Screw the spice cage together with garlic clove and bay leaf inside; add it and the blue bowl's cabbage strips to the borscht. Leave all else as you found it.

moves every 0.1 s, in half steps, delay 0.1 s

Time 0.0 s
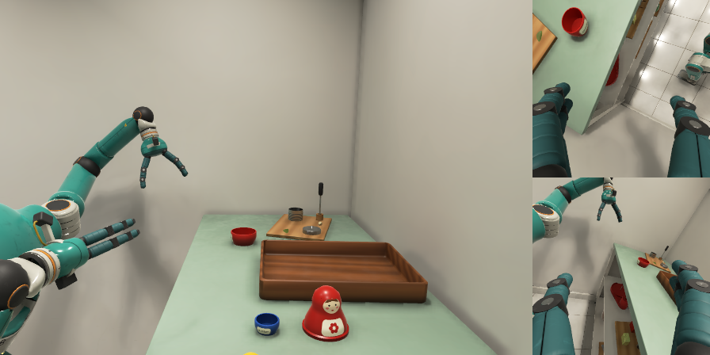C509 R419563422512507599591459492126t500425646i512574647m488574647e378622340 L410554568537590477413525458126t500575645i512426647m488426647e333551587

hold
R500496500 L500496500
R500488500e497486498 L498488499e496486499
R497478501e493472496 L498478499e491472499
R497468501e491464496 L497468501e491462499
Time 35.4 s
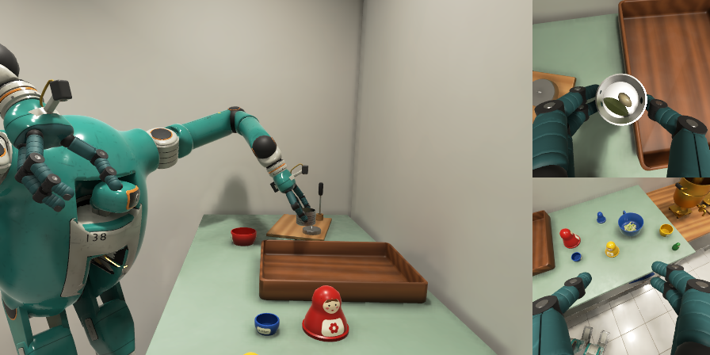C509 R439527373568571479470500405079t500451645i512547647m488547647e341517351 L530571514554584490482500402050t500534645i512466646m488467647e472504587

L450498379498534500500
L444500383498534500500
L435500387500534500500
L431500391500532500500
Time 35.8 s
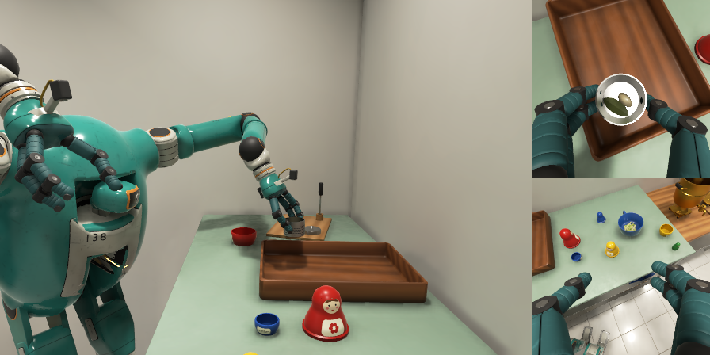C509 R439527373568571479470500405079t500451645i512547647m488547647e341517351 L519571487550584477458500409050t500534645i512466646m488467647e485509573

L425500394500532500500e544514414
L421500398498534500500e536510412
L417506404498534500500
L414516412500532500500
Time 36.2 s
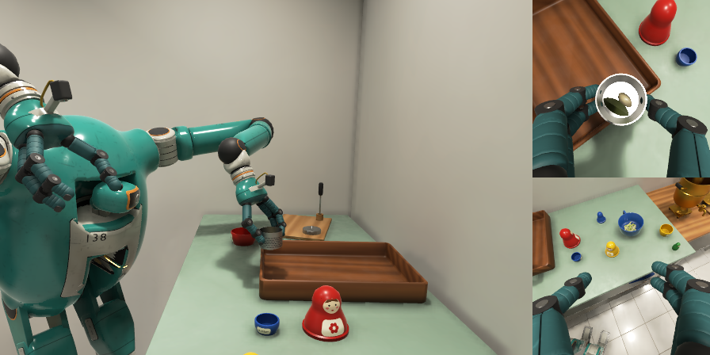C509 R440527373568571479470500405079t500451645i512547647m488547647e341517351 L502572463543584466437500422050t500534645i512466646m488467647e495513555

L416530420500530500500
L421544430500528502500
L435554447500522502500e505540430
L454558464498516500500e500538450
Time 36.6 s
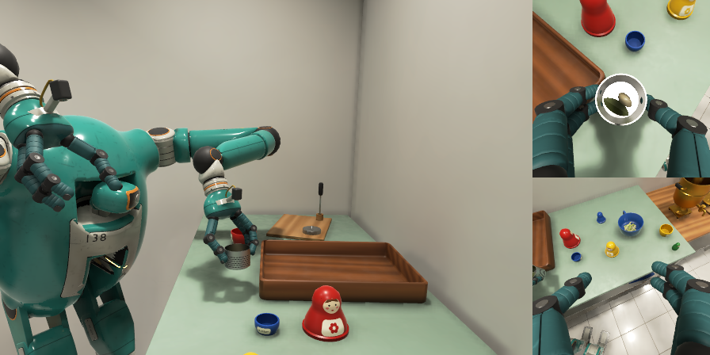C509 R439527373568571479470500405079t500451645i512547647m488547647e341517351 L482580443533584457420500440050t500534645i512466646m488467647e500523531

L473554481
L486546493500504500500
L496528498
L500518500
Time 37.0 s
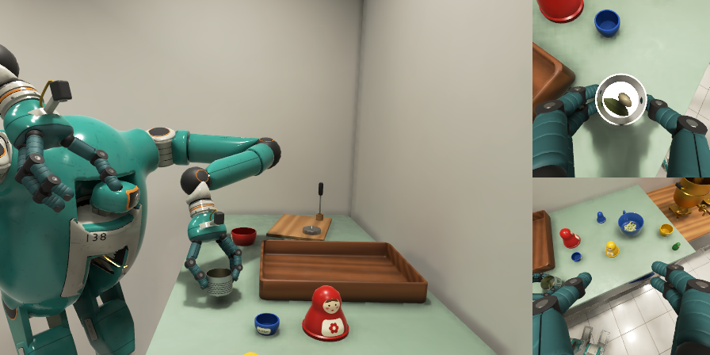C509 R439527373568571479470501405079t500451645i512547647m488547647e341517351 L477590440531584455417500445050t500534645i512466646m488467647e500528527

hold
L500502500
hold
hold
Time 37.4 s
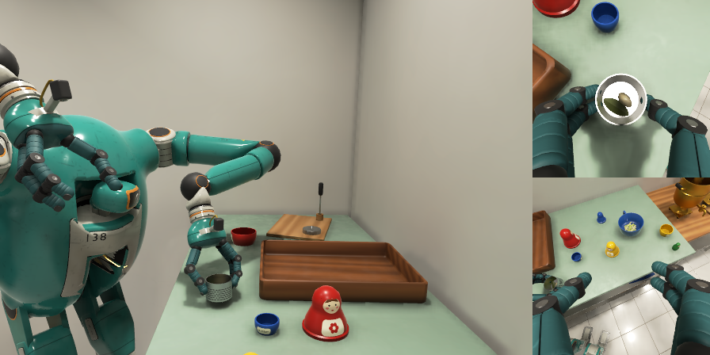C509 R439527373568571479470501405079t500451645i512547647m488547647e341517351 L477592439530584454417500445050t500534645i512466646m488467647e500530527

hold
L500504500
L500508500
L500510500
L500508500
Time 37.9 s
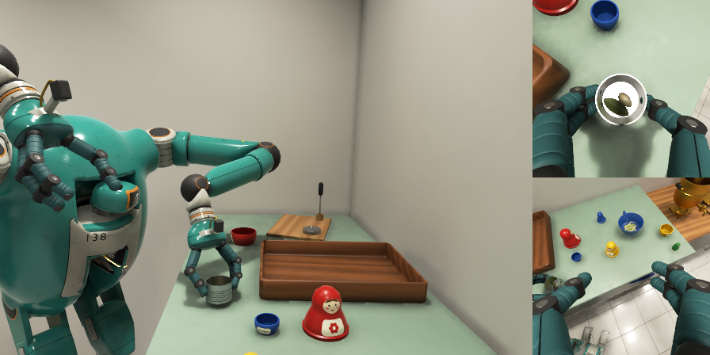C509 R439527373568571479470501405079t500451645i512547647m488547647e341517351 L477593439530584454417500445050t500534645i512466646m488467647e500531527

L500508500
L500510500
L500510500
L498510500
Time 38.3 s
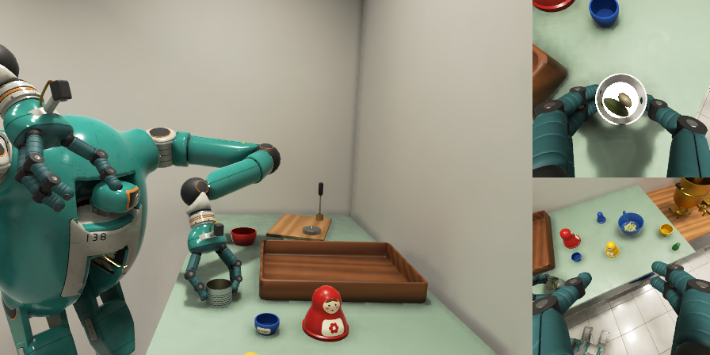C509 R439527373568571479470501405079t500451645i512547647m488547647e341517351 L477595439531583454416500445050t500534645i512466646m488467647e499533527

L500500500
L500498502
L500500500
hold
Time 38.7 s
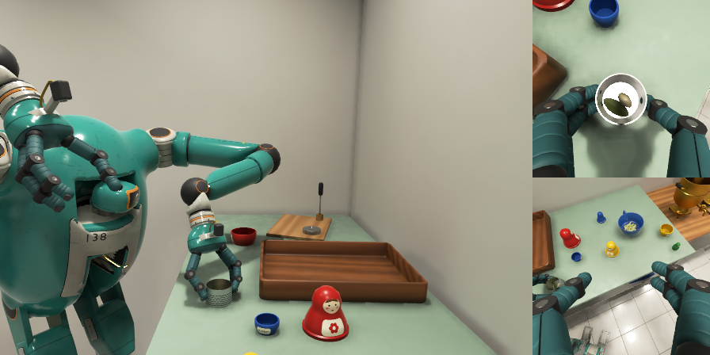C509 R440527373568571479470501405079t500451645i512548647m488547647e341517351 L477595439530584454416500445050t500534645i512466646m488467647e499533527

hold
hold
Lt500490498i500508499m500509498
L498498500t500498500i500502500m500502500
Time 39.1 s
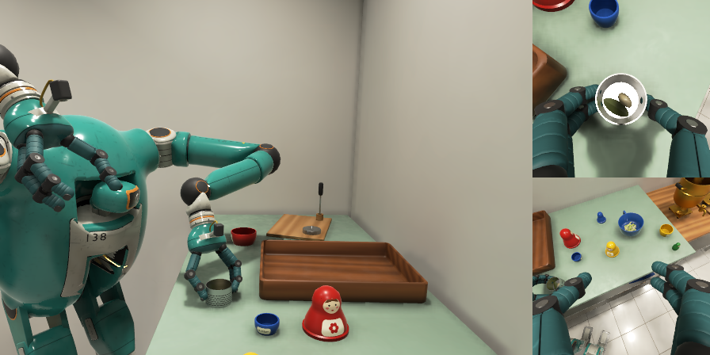C509 R439527373568571479470501405079t500451645i512547647m488547647e341517351 L477595439530584455417500445050t500534645i512466646m488467647e499533527

L498496500t500501500i500499500m500499500
L500494500t500502500i500498500m500498500
L500490502t500503500i500496500m500496500
L500482502t500505500i500495500m500494500
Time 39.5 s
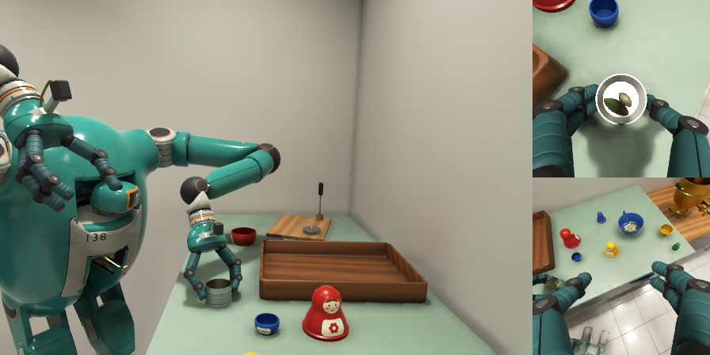C509 R439527373568571479470501405079t500451645i512547647m488547647e341517351 L477594440530584455417500445055t500537645i512464647m488465647e499532527

L500466506500498502500t500505500i500495500m500494500
L504454510500494504500
L521448521498480508500
L540448532495462514500
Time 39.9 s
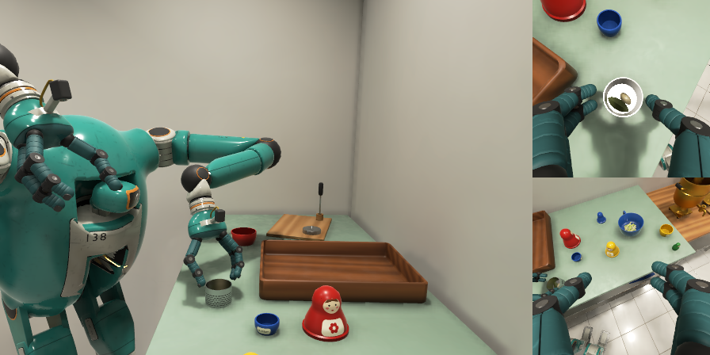C509 R439527373568571479470501405079t500451645i512547647m488547647e341517351 L477586441530584455419498442065t500542645i512460647m488459647e500528529

L564450545491444522500
L581458558489428527500e492468572
L593462569487416529500e488468580
L596464575485410529500e482472577
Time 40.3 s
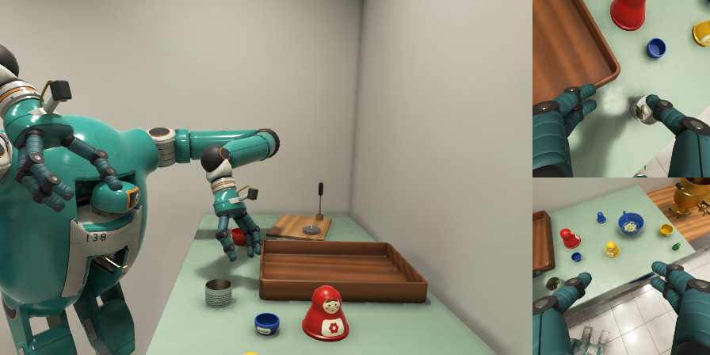C509 R439527373568571479470501405079t500451645i512547647m488547647e341517351 L495575455535587465464479409065t500542645i512459646m488459647e498519545

L594466583483408529500
L592466587483408527500
L588466592483408525500
L583466594483408523500
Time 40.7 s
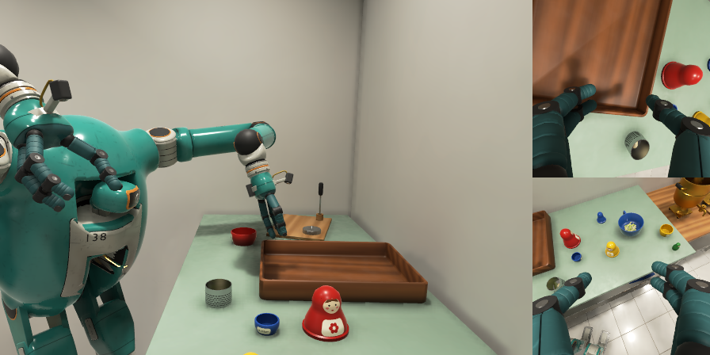C509 R439527373568571479470501405079t500451645i512547647m488547647e341517351 L513568471536590476526466410065t500542645i512459646m488459647e494516558

L579468598483408519500
L575468602481410517500
L571468606481412517500e465472550
L567468609483412515500e466472540
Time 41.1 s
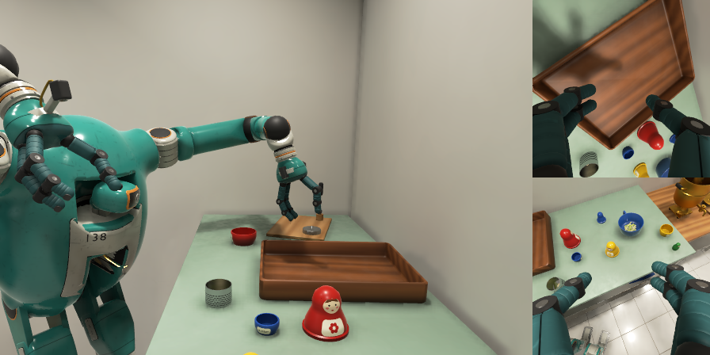C509 R439527373568571479470501405079t500451645i512548647m488547647e341517351 L530561494534593487581464454065t500542645i512459646m488459647e488511571

L563470611483412513500
L558476615483414513500
L554478619485414511500
L548484620486416509500
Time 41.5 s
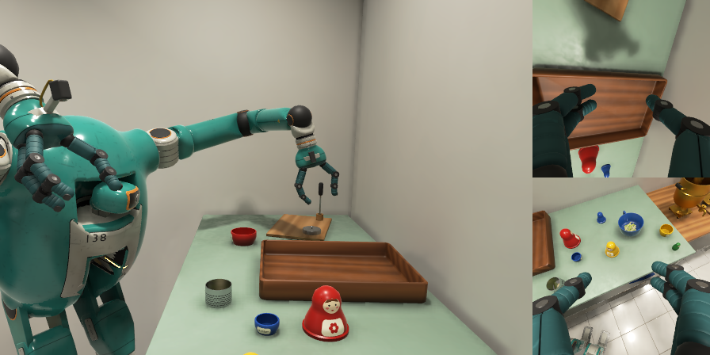C509 R439527373568571479470501405079t500451645i512548647m488547647e341517351 L543555519529596496594472519065t500542645i512459646m488459647e480506579

L542490622486416507500
L538494626488416507500
L532500626488418505500
L526500629488420501500
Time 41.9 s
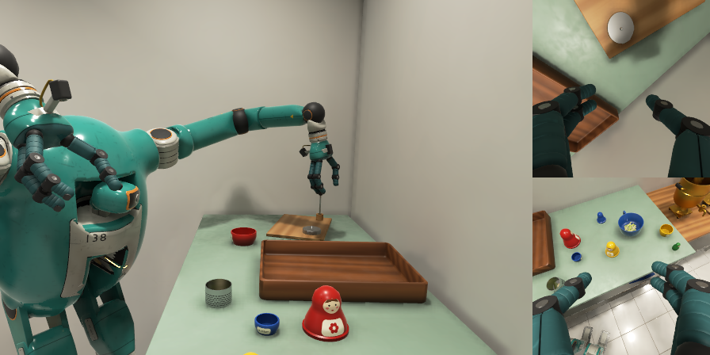C509 R439527373568571479470501405079t500451645i512547647m488547647e341517351 L552553550523597502558484580065t500542645i512459646m488459647e474504585

L520500629488422499500
L514500629488422497500
L508500633490422498500
L502500626490426498500
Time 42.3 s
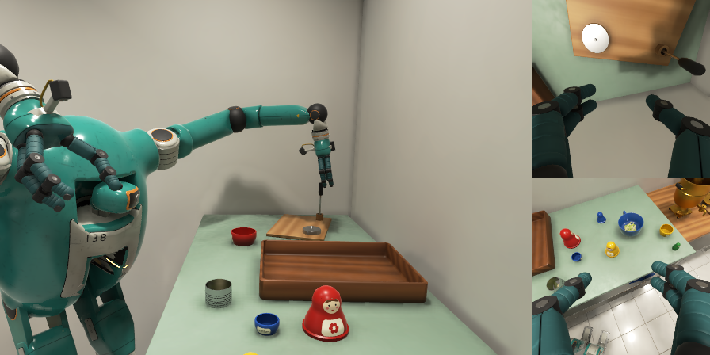C509 R439527373568571479470501405079t500451645i512547647m488547647e341517351 L555553575522597506510492599065t500542645i512459646m488459647e471503588

L498500614492434496500
L495500598494446496500
L497500568496462498500
L498500544498476500500
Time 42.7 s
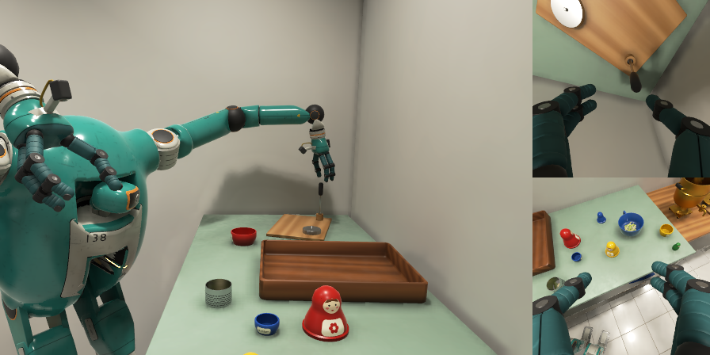C509 R439527374568571479470501405079t500451645i512548647m488547647e341517351 L555553599520597509464499593065t500542645i512459646m488459647e469502590

L499502520500488500500
hold
hold
hold
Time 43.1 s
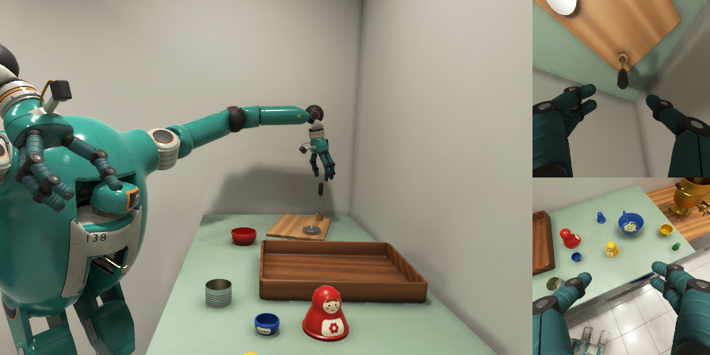C509 R439527373568571479470501405079t500451645i512547647m488547647e341517351 L554553603520598510457499590065t500542645i512459646m488459647e469503589

L498506502t500491500i500508500m500508500
L494512504t500488500i500512500m500512500
L492520504t500488500i500512500m500512500
L494528504t500489500i500512500m500512500
L496532500498500500500t500497500i500502500m500502500
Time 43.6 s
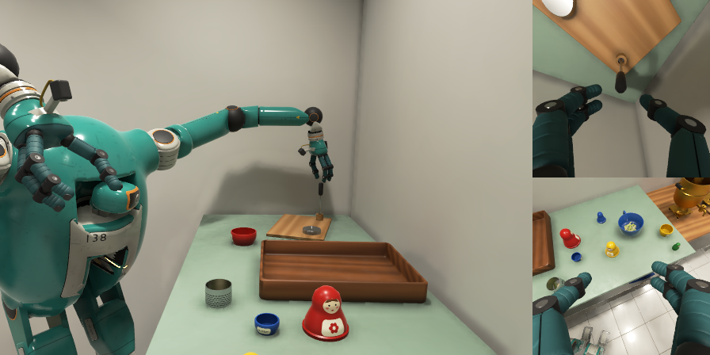C509 R439527373568571479470501405079t500451645i512547647m488547647e341517351 L553556603520597510457499590046t500532646i512469647m488468647e468502590

L498532500t500492498i500506499m500506499
L500530500t500499500i500501500m500501500
L500528500t500493499i500506499m500506499
L500522500t500500501i500502500m500502500
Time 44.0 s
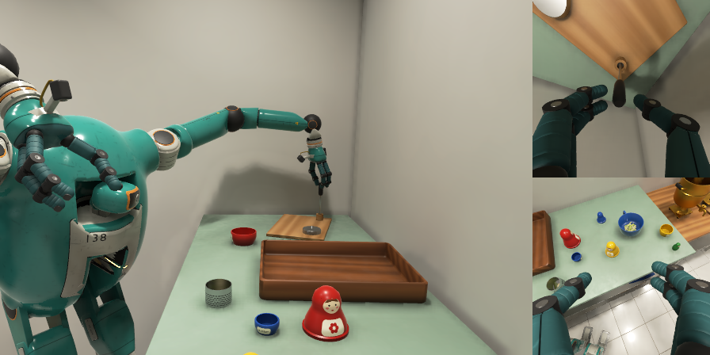C509 R439527373568571479470501405079t500451645i512548647m488547647e341517351 L553562604520598510457500590032t500524645i512475646m488475646e467503591

L500514500t500496499i500503499m500504499
Lt500502501i500500501m500500501
L500502500
hold
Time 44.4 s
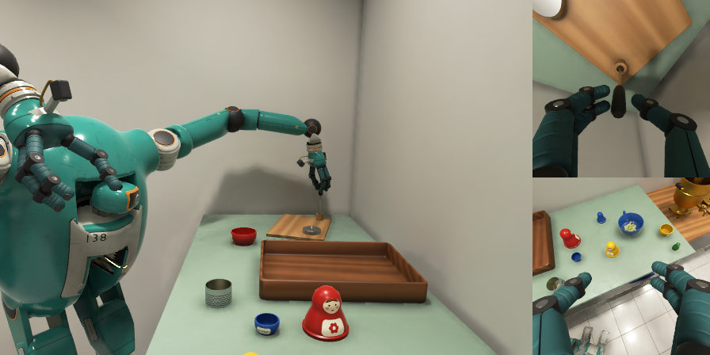C509 R439527373568571479470501405079t500451645i512547647m488547647e341517351 L553566604520598510457500590029t500523645i512477647m488477647e468503591

Lt500501500
Lt500495500i500505500m500505500
Li500506500m500506500
Lt500495500i500506500m500506500
Lt500495500i500506500m500506500
Lt500495500i500506500m500506500
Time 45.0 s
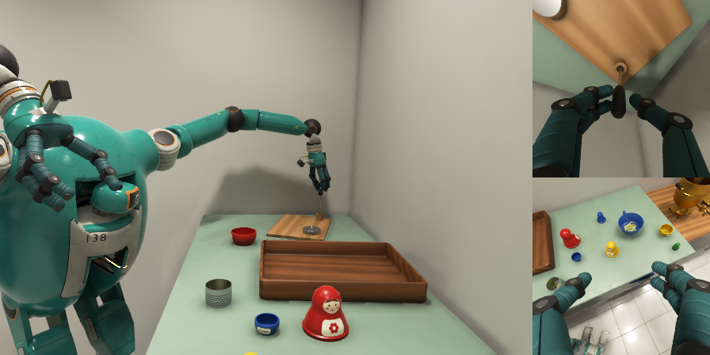C509 R439527373568571479470501405079t500451645i512548647m488547647e341517351 L553566604520598510457500590018t500518646i512483647m488483647e468503591

Lt500495500i500506500m500506500
Lt500495500i500505500m500505500
Lt500494498i500504498m500505498
Lt500488494i500509495m500510495
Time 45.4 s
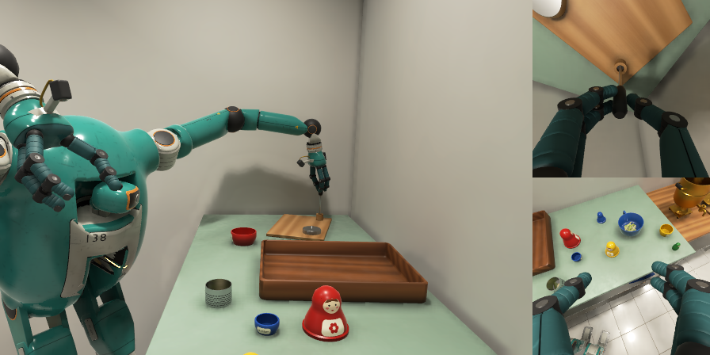C509 R439527373568571479470501405079t500451645i512547647m488547647e341517351 L553566604520598510457500590010t500514646i512488647m488487648e468503591

Lt500484492i500512494m500513494
Lt500487493i500509496m500511495
Lt500485493i500511496m500513495
Lt500484492i500512495m500514494
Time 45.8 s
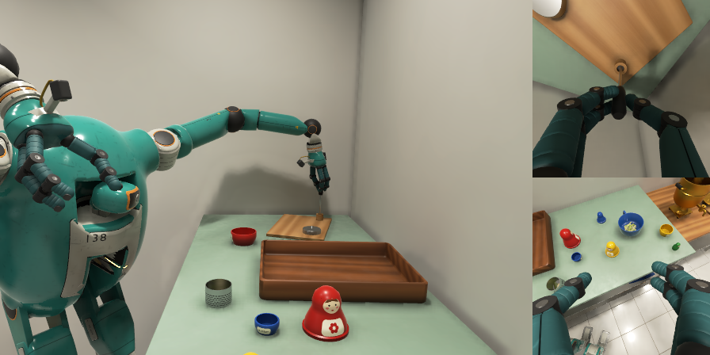C509 R439527373568571479470501405079t500451645i512547647m488547647e341517351 L553566603520598509457500590006t500512645i512489646m488488646e468503591

hold
hold
L500492500
L500482500
L498468498
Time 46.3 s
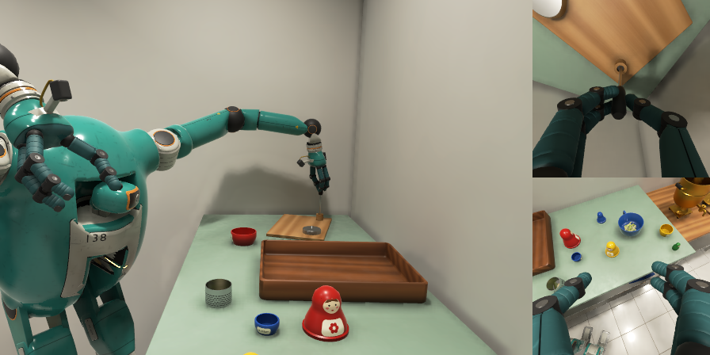C509 R439527373568571479470501405079t500451645i512547647m488547647e341517351 L553565603520598509457500590006t500512644i512489646m488488646e467503591

L494458490
L481458469
L469468444
L454482420e459476518
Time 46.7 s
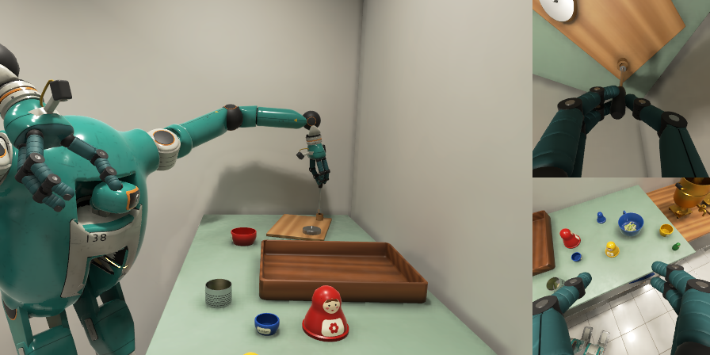C509 R440527373568571479470500405079t500451645i512547647m488547647e341517351 L550557599520598510457500590006t500512644i512489646m488488646e463499592

L447494405e461480518
L445500403e467482512
L450504411e478488507
L463506434
